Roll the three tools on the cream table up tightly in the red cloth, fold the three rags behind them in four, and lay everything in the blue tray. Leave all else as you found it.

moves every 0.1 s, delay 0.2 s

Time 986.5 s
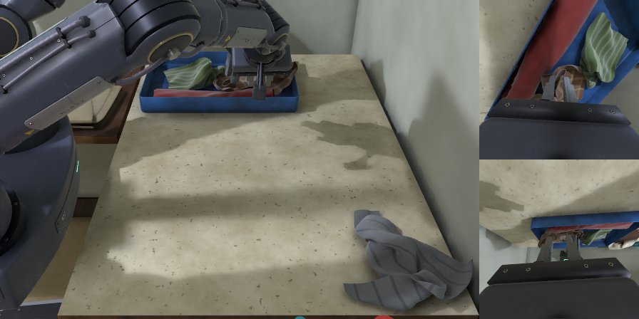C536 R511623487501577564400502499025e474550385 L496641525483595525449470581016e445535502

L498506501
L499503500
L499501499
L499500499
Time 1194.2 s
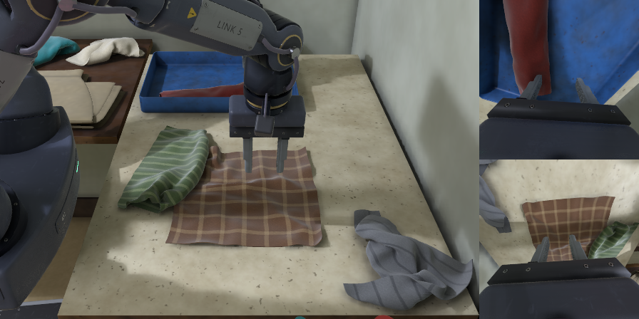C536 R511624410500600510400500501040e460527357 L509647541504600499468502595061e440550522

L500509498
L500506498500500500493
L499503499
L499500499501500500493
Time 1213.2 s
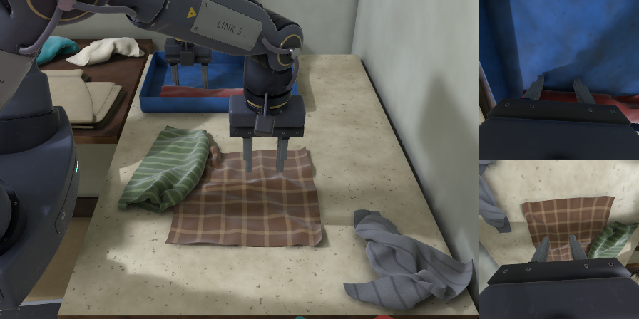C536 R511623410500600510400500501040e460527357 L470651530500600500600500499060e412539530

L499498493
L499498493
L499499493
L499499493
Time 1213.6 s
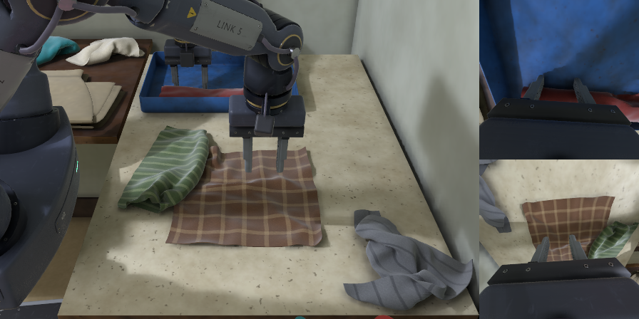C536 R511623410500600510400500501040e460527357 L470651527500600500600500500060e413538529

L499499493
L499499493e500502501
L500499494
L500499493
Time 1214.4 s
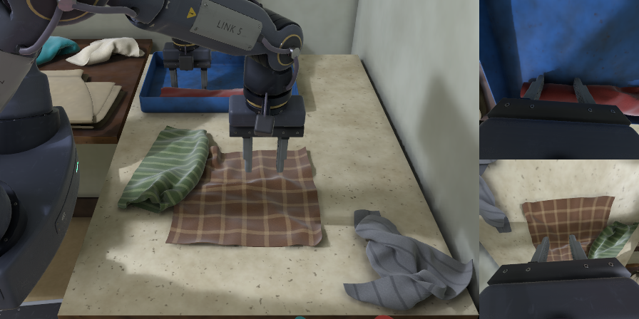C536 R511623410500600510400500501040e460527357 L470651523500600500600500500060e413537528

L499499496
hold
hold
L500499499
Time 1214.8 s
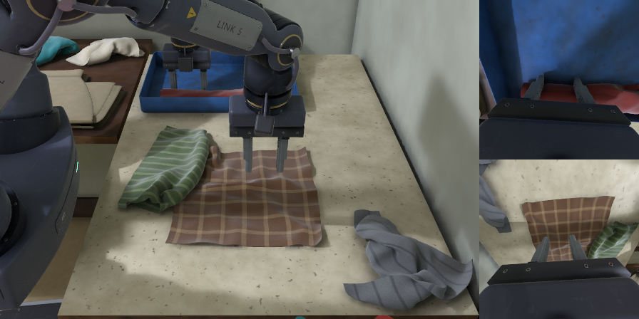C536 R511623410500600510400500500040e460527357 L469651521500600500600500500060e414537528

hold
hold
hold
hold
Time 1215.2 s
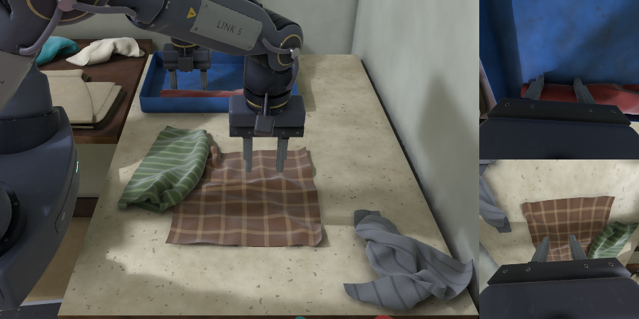C536 R511623410500600510400500500040e460527357 L470651521500600500600500500060e414537528

hold
hold
hold
hold
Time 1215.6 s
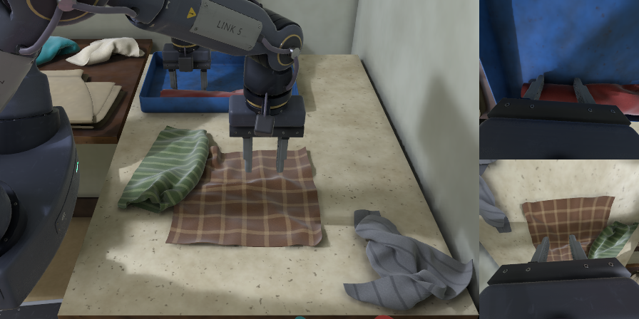C536 R511623410500600510400500501040e460527357 L470651521500600500600500500060e414537528

L499499501500500500493
L499499503
L500499506
L501499509500500500493
L504498511
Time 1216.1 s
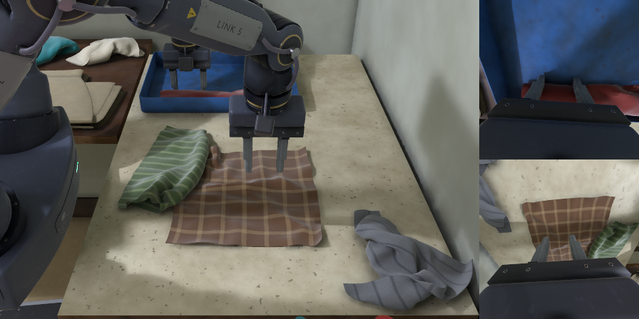C536 R511623410500600510400500501040e460527357 L470651522500600500600500500053e413537528

L508497512500500500493
L516497511500499500500
L525496510500498499493
L532496508500497499500
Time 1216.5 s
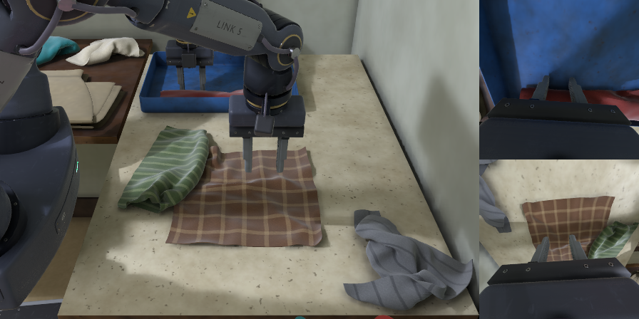C536 R511623410500600510400500501040e460527357 L472650527500600500600500500039e414540530

L536495507500497498493
L538496507500497498500
L538497506500497498500
L539498505500497499500
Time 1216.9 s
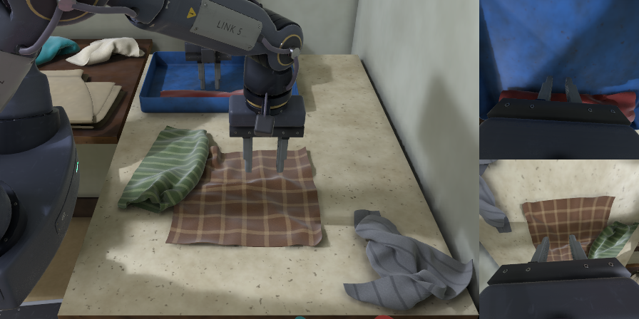C536 R511623410500600510400500501040e460527357 L486649530502600499600498504025e422545530

L539500503501497499500
L539501502501497499500
L539502501501498498500e527524495
L535502500500498498500
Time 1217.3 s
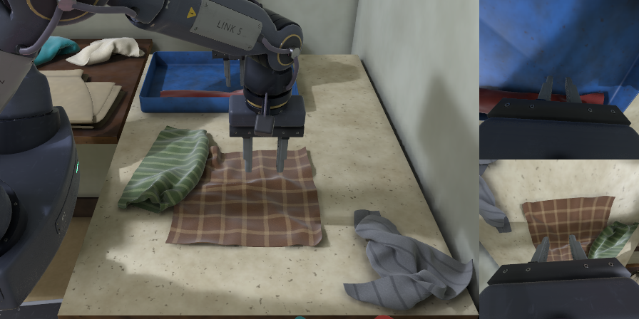C536 R511623410500600510400500501040e460527357 L502649532503600499600497508025e433553529

L530502499
L522502499500498499500
L514502498
L507502498
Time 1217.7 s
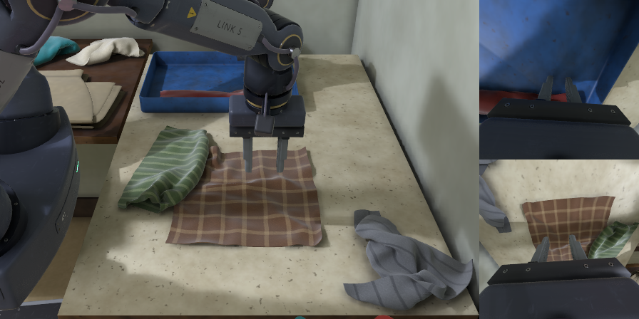C536 R511623410500600510400500501040e460527357 L516650533504600499599496511025e442561526

L502502498
hold
L499500498
hold
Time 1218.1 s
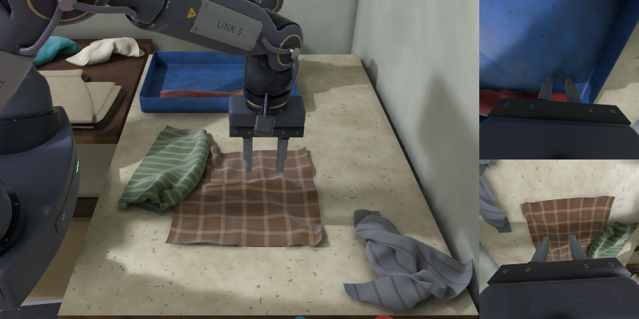C536 R511623410500600510400500500040e460527357 L519652532505600499599495512025e444563525

hold
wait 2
L500499498
L500499497500501500500
L499499495500502500500
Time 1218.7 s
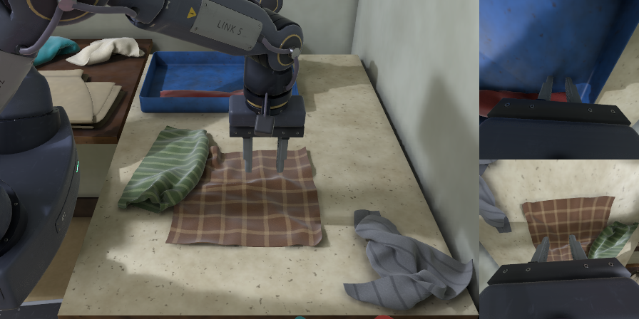C536 R511623410500600510400500501040e460527357 L519652532505600499599495512025e444563525

L499498493501502500500
L500498493501502500500
L500498493
L499499493500502500500
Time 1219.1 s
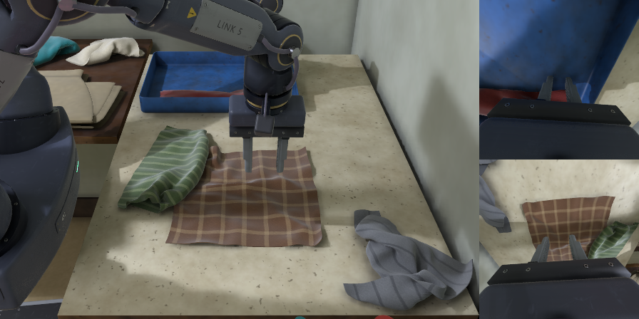C536 R511623410500600510400500501040e460527357 L519652530505600500599495509025e444562525

L499499493
L500499493500502500500
L500499493500502500500
L499499493500502500500
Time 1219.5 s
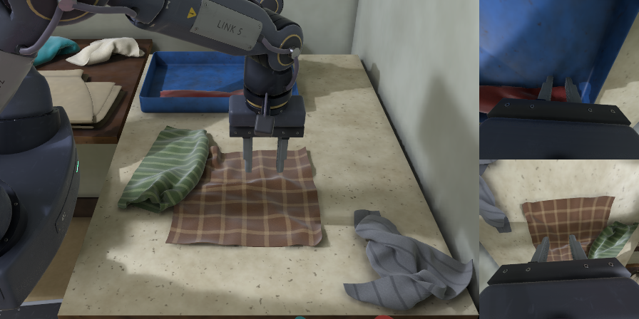C536 R511623410500600510400500501040e460527357 L519652527505600500600495507025e444562524

L499499494500502499500
L499498493500502499500
L499498493501502500500
L500499493501502500497
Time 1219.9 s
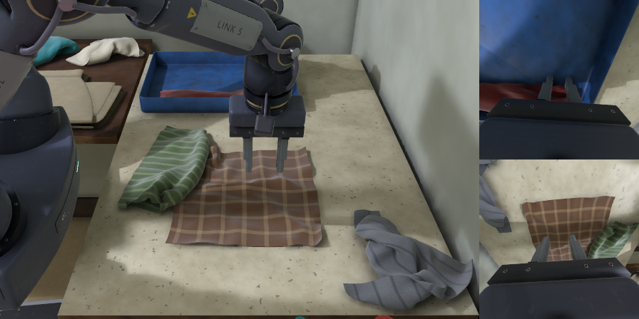C536 R511623410500600510400500501040e460527357 L519651525505600500600495504025e444561524

L500499493500502500496
L499499493500502500509
L499499493500502500500
L500499494
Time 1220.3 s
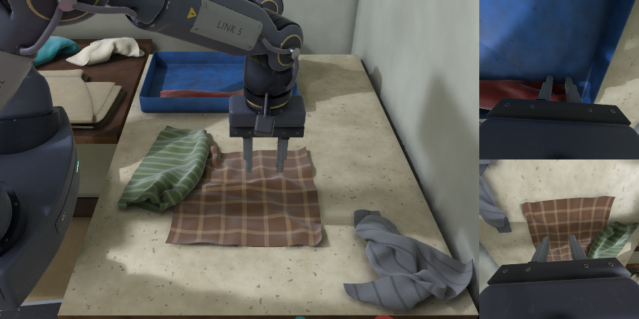C536 R511623410500600510400500501040e460527357 L519651522505600500600495501021e445560523

L500499496500501500500
L499499497
hold
hold
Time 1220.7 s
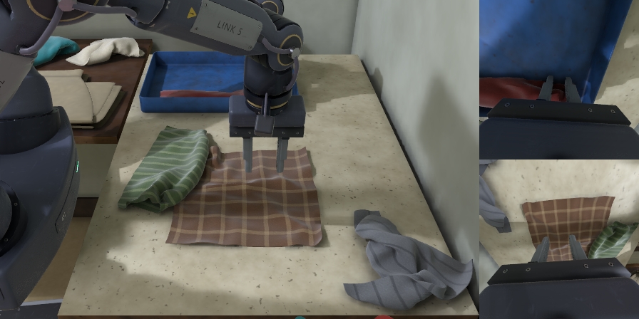C536 R511623410500600510400500501040e460527357 L520651520505600500600495499024e445560523

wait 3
L499498501
L499498502
L499498505
L499497508
L499493509
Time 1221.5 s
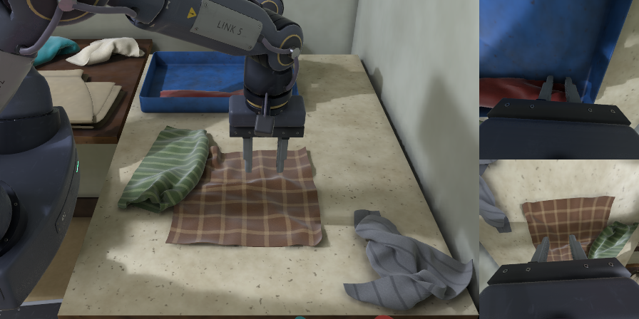C536 R511623410500600510400500501040e460527357 L519651521505600500600495499024e445560523

L498488508
L497480506
L495474504
L491469499
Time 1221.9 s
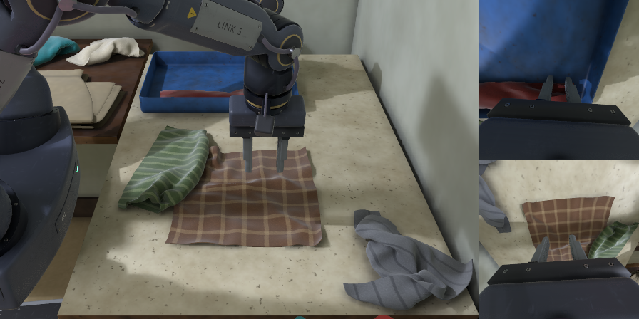C536 R511623410500600510400500501040e460527357 L519648525505600500600495499024e443558524

L487468494500499500500e485481501
L480471487
L474477481499498501500
L470482476499498501500
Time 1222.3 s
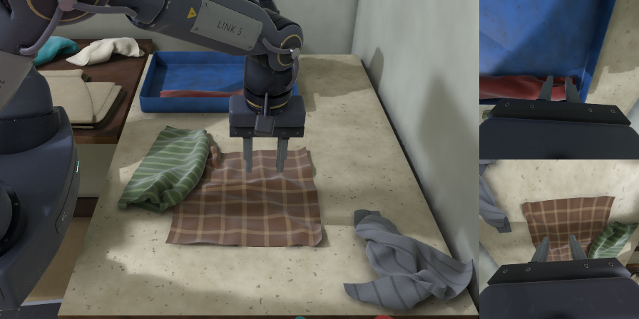C536 R511624410500600510400500500040e460527357 L514635523505600500600495500024e437550524

L467484474498498501500
L466485473498498501500
L466486472499497501500
L468487474499498501500
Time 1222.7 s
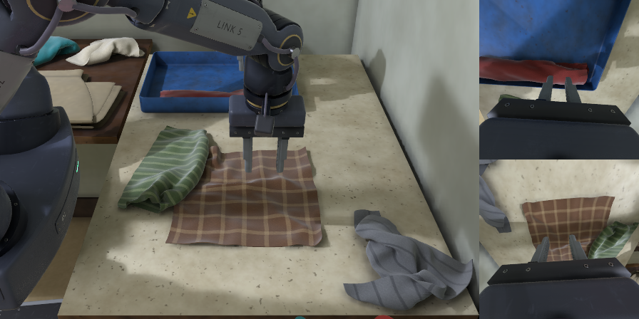C536 R511623410500600510400500500040e460527357 L503629515504600499600496503024e427538522

L472489478499498501500
L480492484
L487494489
L494497495
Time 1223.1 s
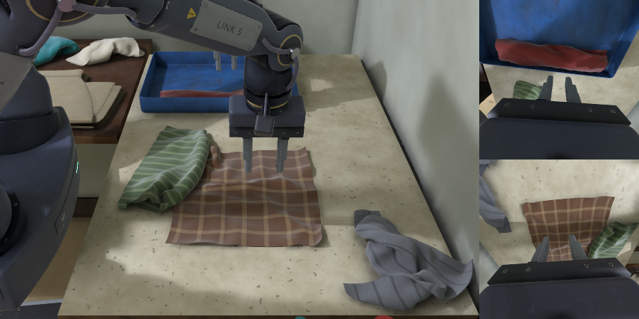C536 R511623410500600510400500500040e460527357 L491624505504600498600497506024e419530519

hold
hold
hold
hold
R497500499501500499510 L497499495498500500493
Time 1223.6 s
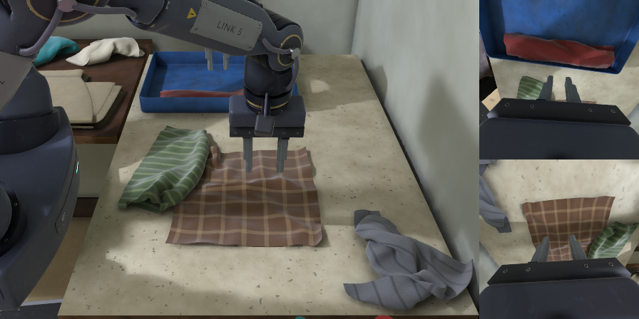C536 R511623410500600510400500501040e460527357 L489623503503600497600497506024e418529518

R495500498502501499500 L494500490497500500500
R491501497504501498500 L488501481495501500500
R488502496506501497500 L483503473494501500493
R485504495507502495500 L479503465492502499500
R483504495508502495500 L477503462490502499497e489498502
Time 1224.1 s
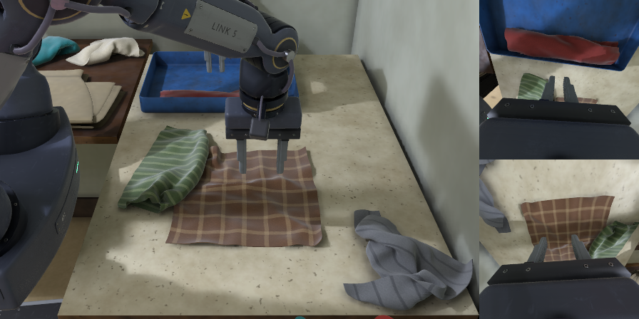C536 R508624409502599514400502502050e457525354 L486624498503600492600497505010e416528518

R482504494509502495500 L475504459489502500500e490499503
R482504494509502495500 L474504459489502500497e492499503
R482504494509503495500 L475504459489502500500
R482504495509503495500 L475504461489502499500
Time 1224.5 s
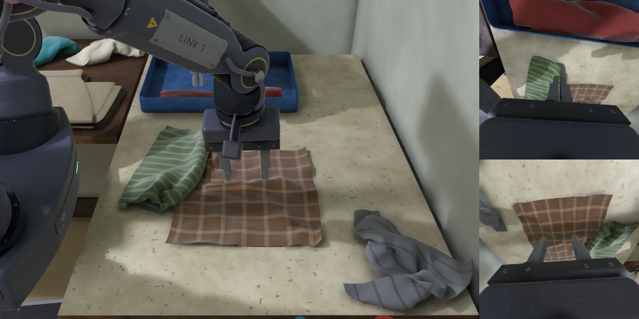C536 R502626407510596525401509505050e451522347 L476626483503598479600498503000e412527518

R481505496509502495500 L475505459489502500500
R480504499508502495500 L477505460490502500500
R478505502508502496500 L479508460491501500500
R475506505508502496500 L479510461492501500500
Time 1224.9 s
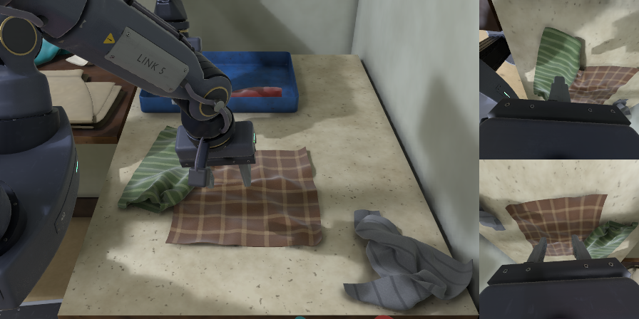C536 R495628405518592536402515510050e446520342 L466628466503593464600498501000e411527519

R473506508508502497500 L481511462492500500500
R472506511508503497500 L482512462492500500500
R471507512508503497500 L482512461493500499500
R472507512508502497500 L482513462493500499500
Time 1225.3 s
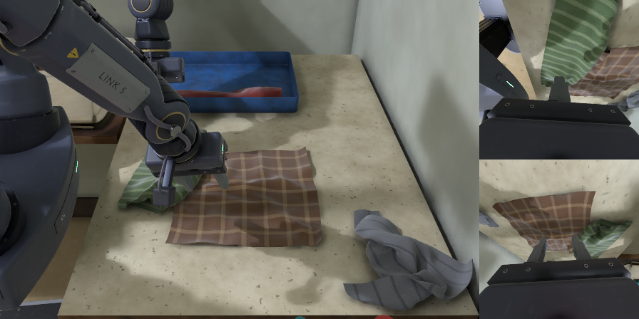C536 R485631408524586545403519515050e443518342 L458632450502589454600498501000e417530520

R474507510507502497500 L483513465494500500500
R477506509506502498500 L486513469494500500500
R483506508504501498500 L489514476
R489507506503501499500 L492515482497500500500
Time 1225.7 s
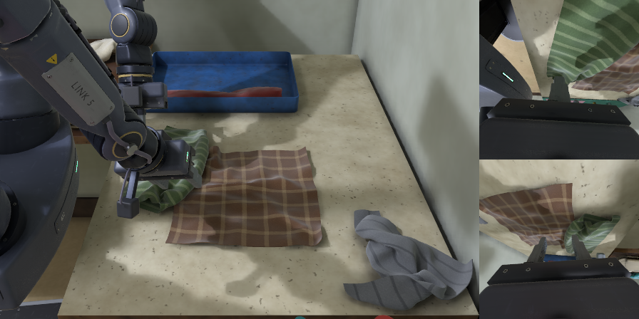C536 R474634413529580553405521521050e445518348 L452638436503584446600497501000e429533516

R495508504 L496516488
R498507503 L498516492
R499506502 L498514494
R499505502 L498512495
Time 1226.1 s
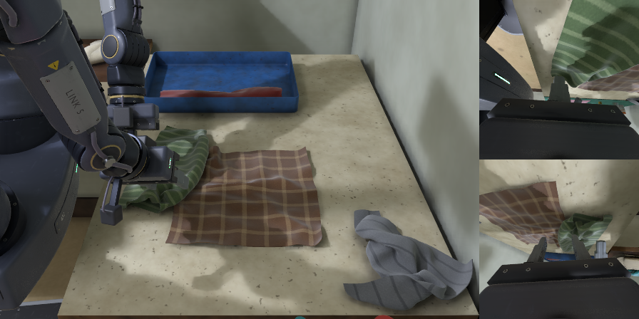C536 R470637415531577555405521523050e449520352 L449645429502582443600498501000e439536509

R499503501 L499509497
R499501501 L500505498
L499502499
R499500500
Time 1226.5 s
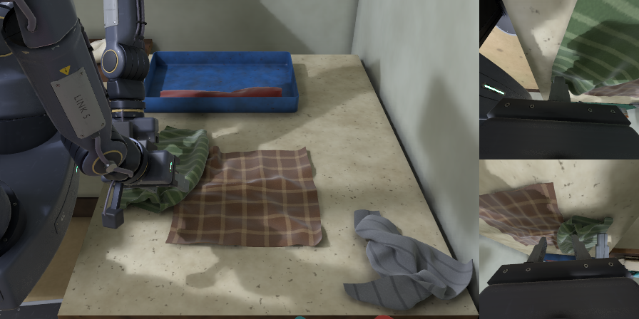C536 R470639416531577555405521523050e451521354 L449649427502582443600498501000e445537505

hold
hold
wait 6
L500500500
L500501499
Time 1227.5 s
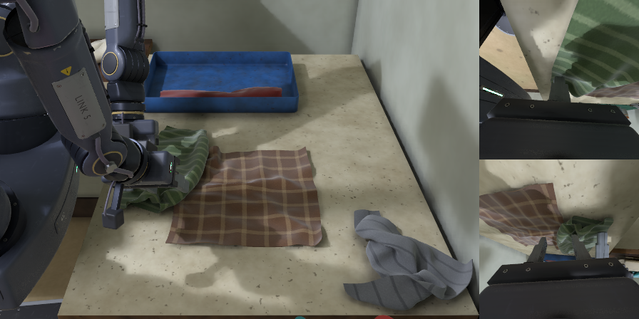C536 R470639416531577555405521523050e452521354 L449650427503582443600497501000e445537505

L499501499
hold
L499500499
hold
hold
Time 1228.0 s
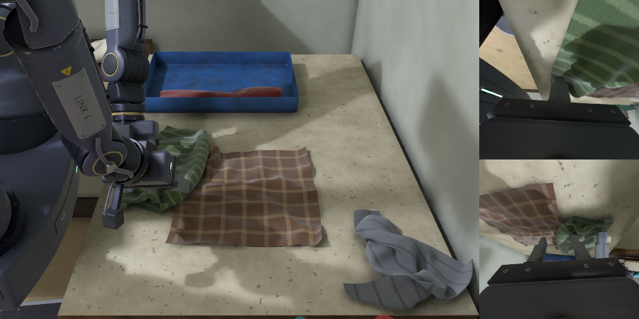C536 R470639416531577555405521523050e452521354 L449650427503582443600497501000e445537504

hold
R499500500 L499500500
R500502500
R500504500 L499501500
R500505501 L499501500501501500500
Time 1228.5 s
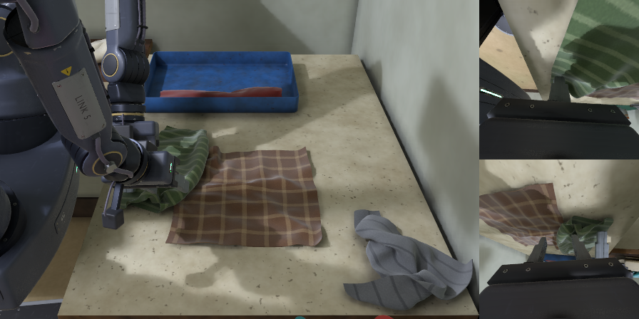C536 R470639416531577555405521523050e452521354 L449650427503582443600497501000e446538504

R500506501500500499500 L499501500
R499508501 L499501501
R499508500
R500506500 L499501501
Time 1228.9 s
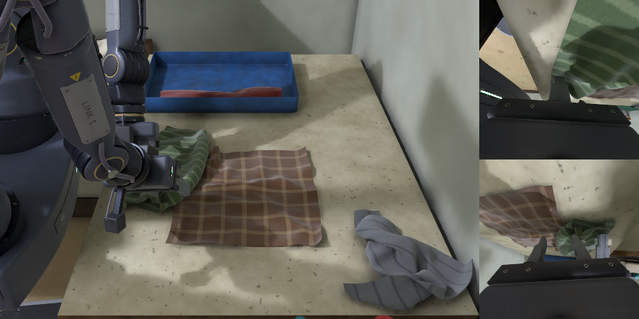C536 R470642416531577555405522523050e455523357 L449651427502583444600497500000e446538503

R500504500
hold
R499501500 L499500500
hold
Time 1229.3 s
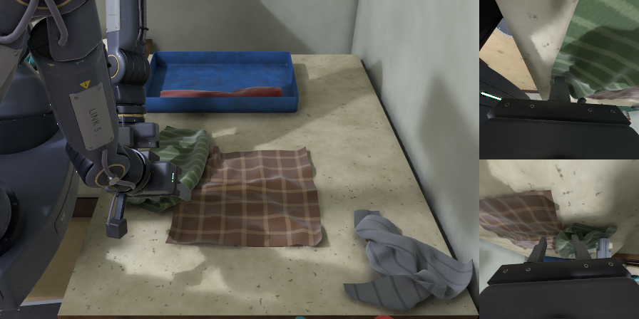C536 R471644417531577555405522523050e458525358 L449651427502583444600498500000e446538504

hold
hold
hold
L499501499
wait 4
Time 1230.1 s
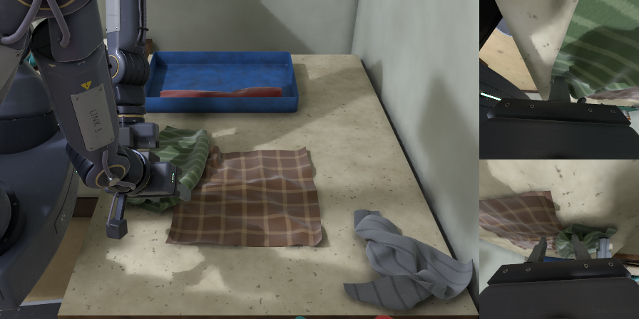C536 R471644417531577555405522523050e458525358 L449651427502582443600497500000e446538503

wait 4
R499504501
R499508501 L499501499
R499510502
R500509501
R503506500
R507502498
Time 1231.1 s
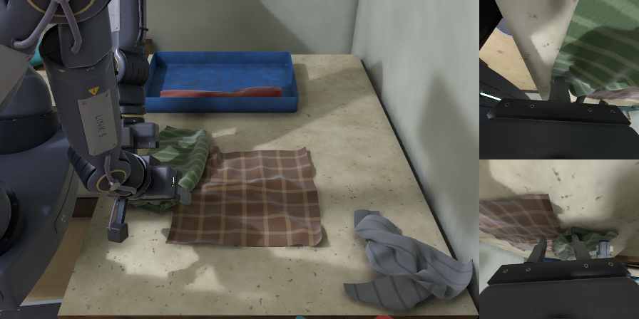C536 R471647417531577555405522523050e462529361 L449651427502582443600497500000e446538503

R508500497
R508499497
R509499497
R509499497
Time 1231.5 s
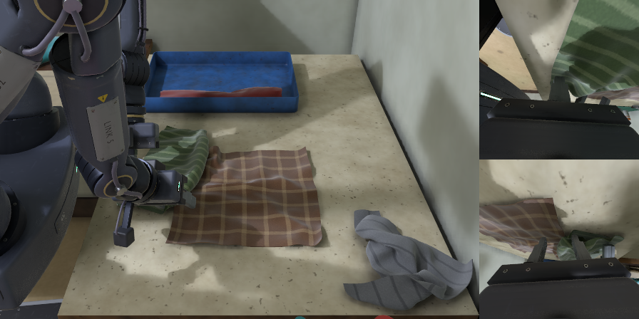C536 R473649417531577555405522523050e463530359 L449651427502582443600497500000e446538503

R509500497
R508500497
R509499497
R508499497
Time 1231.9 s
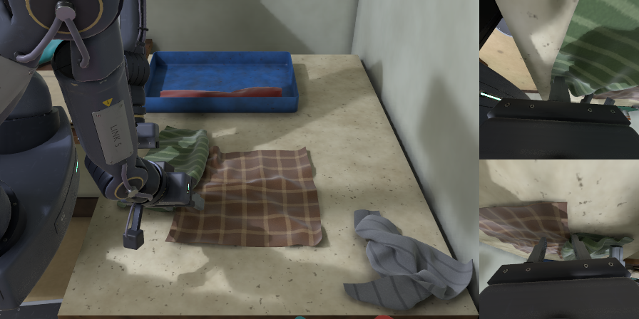C536 R477649415531577555405522523050e463530355 L449651427502582443600497500000e446538503

R505500498
hold
hold
hold
